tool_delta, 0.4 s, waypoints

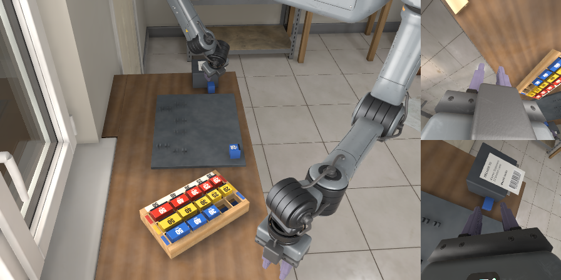R 21 841 1352, -8 80 60, 79 -31 52, 42. L 149 742 439, 0 100 0, -78 0 63, 30. Base. Camera 946, 1 66 75, 100 -1 0

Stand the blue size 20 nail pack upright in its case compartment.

R505503505513488432497 L500500500 B500500500
